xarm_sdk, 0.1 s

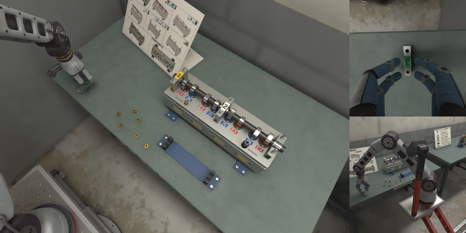R 681 392 934, 0 0 -100, 0 100 0, 28, tips 18 -22 146, 18 22 146, -18 22 146, -18 -22 146. Base. Camera 558 -249 1639, 32 28 -91, 65 -76 -1
arm.set_servo_cartesian([680.9, 392.0, 933.8, -180.0, 0.2, 180.0])
arm.set_gripper_position(190)
arm.move_thumb(18.5, -22.2, 145.9)
arm.move_index(18.4, 21.9, 146.2)
arm.move_middle(-18.4, 22.0, 146.3)
arm.move_ring(-18.4, -22.2, 146.3)
base.move(0.0, 0.0, 0.0)

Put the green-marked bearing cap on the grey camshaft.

arm.set_servo_cartesian([680.9, 392.0, 925.3, -180.0, 0.2, 180.0])
arm.set_gripper_position(189)
arm.move_thumb(18.5, -22.3, 145.9)
arm.move_index(18.4, 22.0, 146.1)
arm.move_middle(-18.4, 22.1, 146.3)
arm.move_ring(-18.4, -22.3, 146.2)
